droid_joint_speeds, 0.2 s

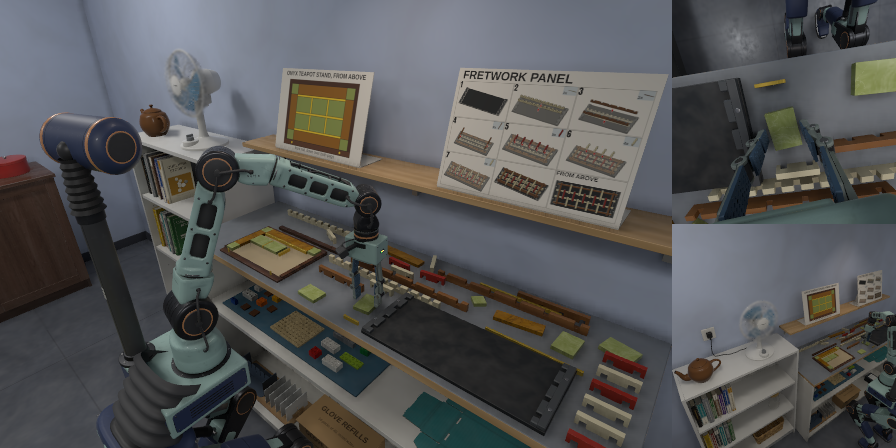R joints 11 15 -25 100 7 65 -44, 416 -240 28, 0 0 -100, -11 99 0, 56. Torso joints 118. Base. Camera -298 -830 694, 64 63 -43, 68 -73 -4

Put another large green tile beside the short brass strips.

[0.01, 0.05, 0.01, 0.08, 0.03, -0.13, -0.02, 0.60, 0.000, 0.000, 0.000, 0.00]
